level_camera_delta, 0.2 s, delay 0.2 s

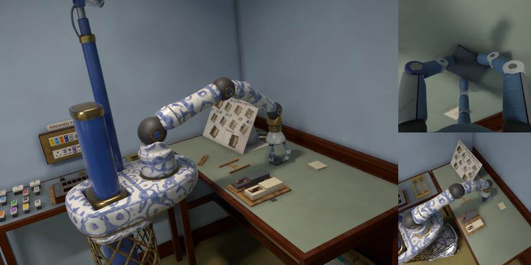R 288 739 1530, 0 100 0, 76 0 65, 48, tips 0 -28 145, 30 15 146, -30 15 146. Base. Camera 760, -4 34 94, 99 13 0

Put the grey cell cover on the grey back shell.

R500485500500500500485t500503499i491496497m509496498
